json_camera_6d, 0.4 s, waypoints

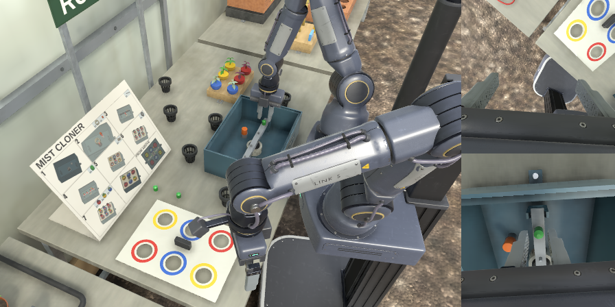R 125 -136 1428, -3 69 72, 93 28 -24, 27. L 24 205 775, -3 69 72, -22 -71 67, 110. Base. Camera 1025, 3 -69 -72
{"right": {"position": [0.125, -0.136, 1.428], "rotation": [0.368, -0.663, 0.652, 0.930, 0.282, -0.237], "gripper": 0.027}, "left": {"position": [0.024, 0.205, 0.775], "rotation": [-0.974, 0.143, -0.174, -0.223, -0.706, 0.672], "gripper": 0.110}, "base": [0.000, 0.000, 0.000]}

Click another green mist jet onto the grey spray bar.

{"right": {"position": [0.112, -0.211, 1.430], "rotation": [0.124, -0.712, 0.691, 0.992, 0.109, -0.065], "gripper": 0.035}, "left": {"position": [0.025, 0.206, 0.775], "rotation": [-0.974, 0.142, -0.174, -0.223, -0.706, 0.672], "gripper": 0.110}, "base": [0.000, 0.000, 0.000]}
